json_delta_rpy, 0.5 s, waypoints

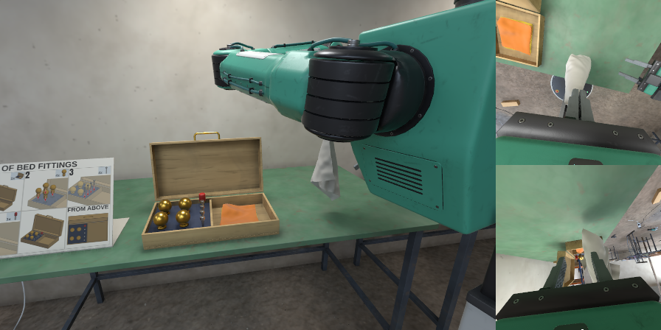R 484 -271 167, 19 79 -58, -97 22 -1, 46. L 494 -88 386, -9 1 -100, -16 -99 0, 2. Base. Camera -212 520 494, 88 -37 -30, -39 -92 -2

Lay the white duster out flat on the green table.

{"right": {"position": {"x": -19.6, "y": 5.0, "z": 12.0}, "rotation": {"roll": 1.3, "pitch": -0.3, "yaw": 0.0}}, "left": {"position": {"x": 4.5, "y": -1.1, "z": 0.1}, "rotation": {"roll": 0.2, "pitch": 0.1, "yaw": 14.7}, "grip": 0.00}, "base": {"forward": -0.2, "left": 0.3, "turn_left": 0.0}}
